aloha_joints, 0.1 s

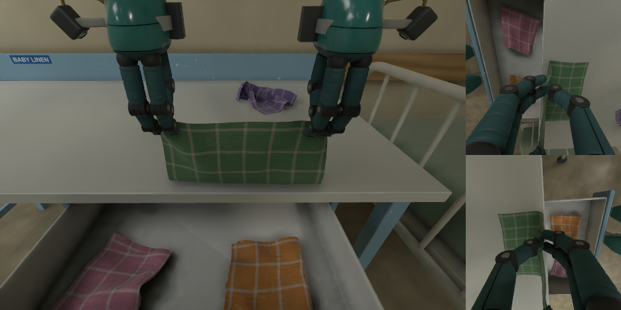R joints 88 50 -77 101 -93 83 70, 458 -119 930, 4 -2 -100, -100 0 -4, 0, tips 0 -7 146, 12 5 147, -12 4 148. L joints 105 48 -98 100 -82 67 71, 458 93 933, 5 0 -100, 100 0 5, 0, tips 0 6 146, 12 -3 147, -12 -2 147. Torso joints 484. Base. Head 0 34. Camera 197 0 1058, 83 0 -56, 0 -100 0
[1.830, 0.832, -1.712, 1.752, -1.425, 1.177, 1.244, 0.00, 0.000, 0.006, 0.146, 0.012, -0.003, 0.147, -0.012, -0.002, 0.147, 1.542, 0.873, -1.348, 1.767, -1.616, 1.452, 1.219, 0.00, 0.000, -0.007, 0.146, 0.012, 0.005, 0.147, -0.012, 0.004, 0.148, 0.484, 0.000, 0.000, 0.000, 0.000, 0.599]

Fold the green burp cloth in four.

[1.824, 0.814, -1.711, 1.710, -1.412, 1.190, 1.217, 0.00, 0.000, -0.007, 0.140, 0.012, 0.006, 0.143, -0.012, 0.009, 0.142, 1.541, 0.863, -1.347, 1.730, -1.608, 1.455, 1.190, 0.00, 0.000, 0.006, 0.140, 0.012, -0.003, 0.143, -0.012, -0.008, 0.142, 0.484, 0.000, 0.000, 0.000, 0.000, 0.599]
